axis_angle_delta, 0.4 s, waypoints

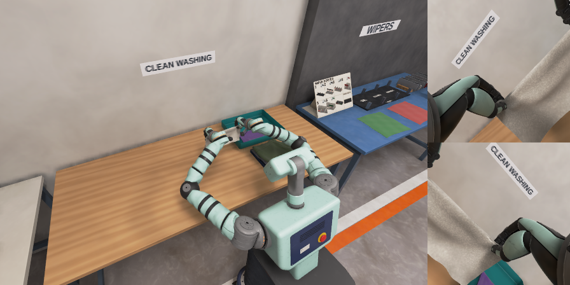R 698 -100 262, 45 1 -89, 89 0 45, 2, tips 12 37 102, 14 51 105, 3 51 105. L 697 102 261, 45 0 -89, -89 0 -45, 2, tips 13 -36 103, 14 -51 105, 4 -50 106. Base. Camera -186 520 1064, 67 -35 -65, -47 -88 -2

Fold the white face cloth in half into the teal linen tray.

right position: 0.0 0.0 0.0; rotation: -0.89 -0.17 -0.43 0.1; gripper: 0.0; thumb: 0.4 2.1 -1.2; index: 0.3 -1.9 -0.8; middle: 0.1 -0.8 -0.4
left position: 0.0 0.1 0.0; rotation: -0.89 -0.42 0.21 0.1; gripper: 0.0; thumb: 0.4 -2.3 -1.2; index: 0.2 2.0 -0.9; middle: 0.0 1.0 -0.5
base: 0.3 -11.5 -1.4
